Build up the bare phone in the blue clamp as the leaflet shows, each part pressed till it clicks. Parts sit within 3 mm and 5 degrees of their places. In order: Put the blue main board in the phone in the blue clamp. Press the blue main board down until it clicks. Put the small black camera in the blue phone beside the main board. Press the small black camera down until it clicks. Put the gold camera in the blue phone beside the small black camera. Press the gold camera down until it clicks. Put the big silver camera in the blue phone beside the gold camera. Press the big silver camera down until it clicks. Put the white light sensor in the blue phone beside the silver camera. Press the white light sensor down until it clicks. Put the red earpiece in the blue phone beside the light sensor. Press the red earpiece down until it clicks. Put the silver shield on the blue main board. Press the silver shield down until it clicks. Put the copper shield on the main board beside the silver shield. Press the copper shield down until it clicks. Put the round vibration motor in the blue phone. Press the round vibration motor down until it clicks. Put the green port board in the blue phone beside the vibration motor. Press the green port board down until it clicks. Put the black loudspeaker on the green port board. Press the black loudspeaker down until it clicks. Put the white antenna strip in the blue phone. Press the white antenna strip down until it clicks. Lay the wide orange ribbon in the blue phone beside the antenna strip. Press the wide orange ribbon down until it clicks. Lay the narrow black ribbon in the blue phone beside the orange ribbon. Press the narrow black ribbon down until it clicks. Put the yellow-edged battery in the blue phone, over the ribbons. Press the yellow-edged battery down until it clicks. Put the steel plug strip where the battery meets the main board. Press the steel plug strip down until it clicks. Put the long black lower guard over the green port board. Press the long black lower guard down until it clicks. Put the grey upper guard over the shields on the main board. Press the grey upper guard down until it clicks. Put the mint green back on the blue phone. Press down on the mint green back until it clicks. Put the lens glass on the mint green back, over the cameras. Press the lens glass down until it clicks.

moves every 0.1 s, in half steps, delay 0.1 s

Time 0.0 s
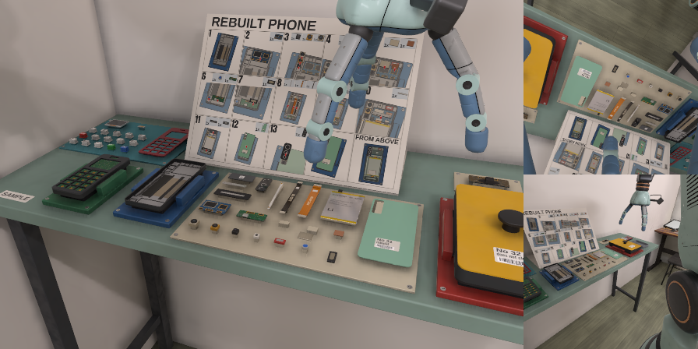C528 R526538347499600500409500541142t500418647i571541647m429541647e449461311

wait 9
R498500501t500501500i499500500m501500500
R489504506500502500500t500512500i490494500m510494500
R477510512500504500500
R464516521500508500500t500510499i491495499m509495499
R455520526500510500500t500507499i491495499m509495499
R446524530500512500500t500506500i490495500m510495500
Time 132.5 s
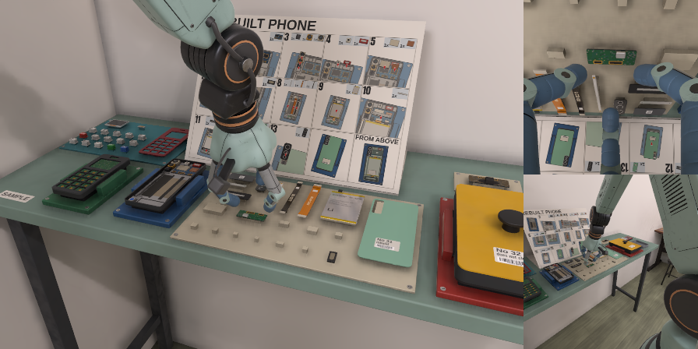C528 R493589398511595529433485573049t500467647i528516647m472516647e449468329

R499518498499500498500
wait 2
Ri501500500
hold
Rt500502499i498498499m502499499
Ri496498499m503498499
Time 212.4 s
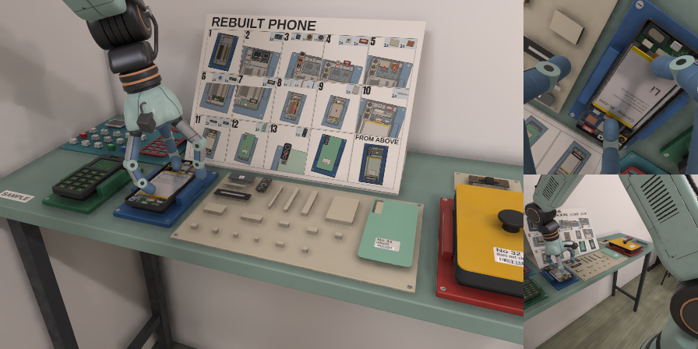C528 R460585411522597492409523533079t500453647i541524647m458524647e436475345

R503494501t500506499i492495499m508495499
R504496500501502502500t500502500i497498500m503498500
R504500498499502503500t500499500i501500500m501500500
R504500498501500502500m498501500
hold
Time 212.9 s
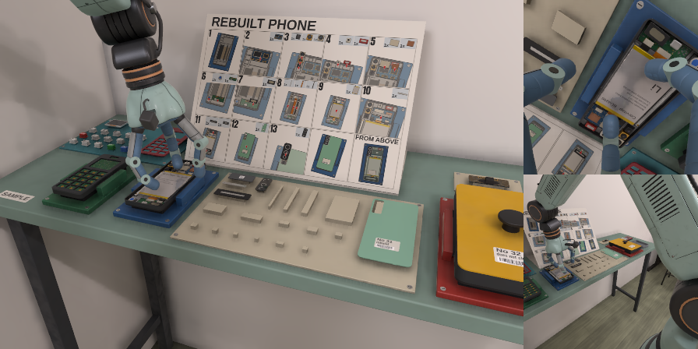C528 R461584411520598492408521534071t500456647i538521646m462522647e437474344

Ri501501500
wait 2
R500504500
R498508501
R498510501
R500512500
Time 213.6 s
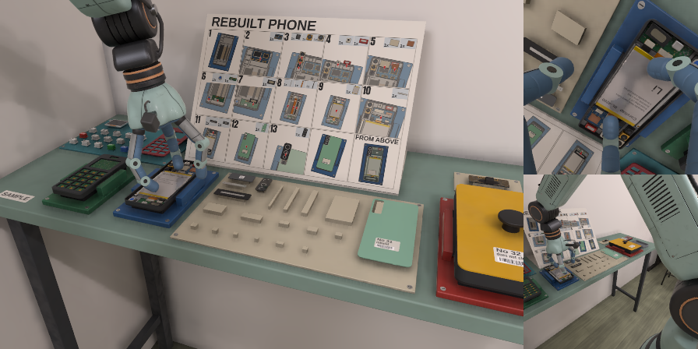C528 R461584411520598493408521534074t500455646i539522646m461522646e437474344

R500512500
R500510500
R500514500498500501500
R502518499i500501501
R502520499m499502501
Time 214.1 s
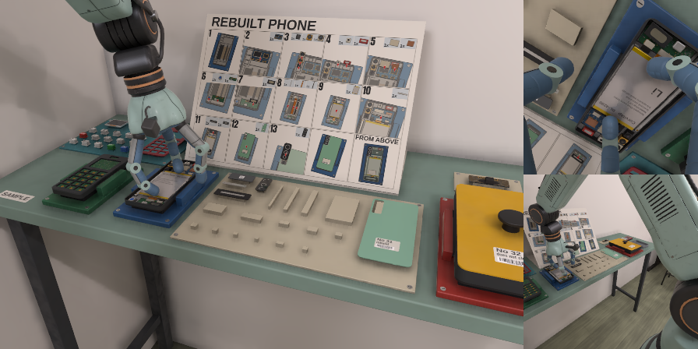C528 R461586411519598493408520534073t500455646i539521646m461521646e437475345

R502524499
R502528499499500498500i500503502
R504532498m499504502
R504538498
R504542498i499505503m499505503
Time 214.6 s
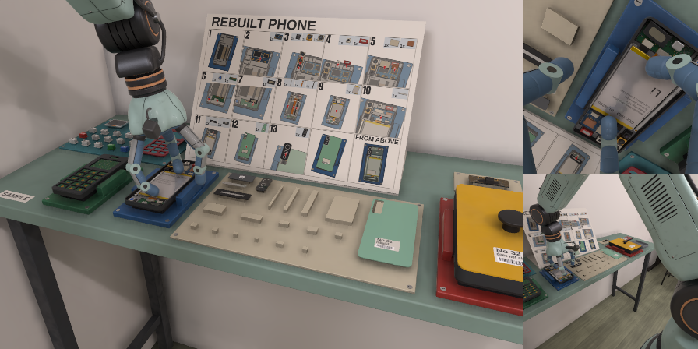C528 R460587411517598494408518534073t500455646i539520645m461520645e437475345

R502502504500500500500m499506503
Ri499507504m499507503
hold
R499508498498500496500i499501501m500501500
R500508500i500501500
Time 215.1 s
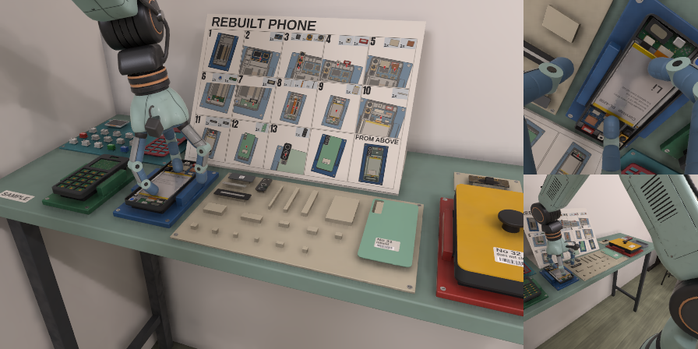C528 R461586411516599494408517534075t500455646i539524647m461524648e438475345

hold
hold
R500510500m501500500
R500500500i500501500
R500480500
R500470500i501500500
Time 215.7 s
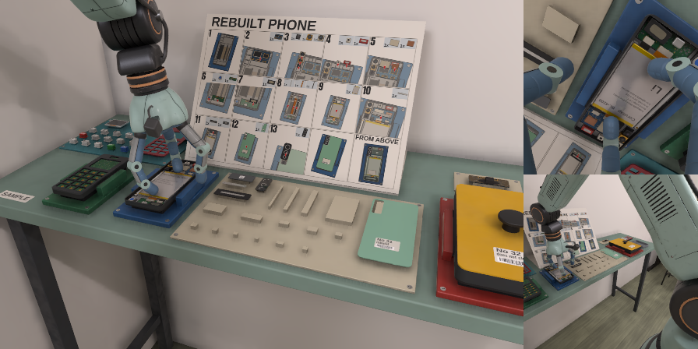C528 R461586411516598494408518534075t500455646i539524647m461523647e437475345

R499478498i501499499m500499499
hold
Ri500499500m500499500
hold
R506500503503502501500t500511500i491494500m509495500
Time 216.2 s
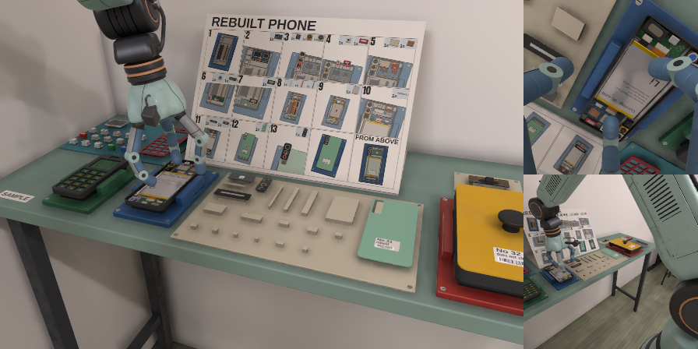C528 R461582411517598493408518534075t500455646i539523646m461523646e437474343

R517498507508508503500t500512500i490494500m510494500
R529498512515516503500t500505500i496498500m503498500
R538498517518522504500t500504499i494497499m506496499
R543498518521522505500t500503500i497498500m503498500
R545500517523524506500t500504499i496497499m504498499
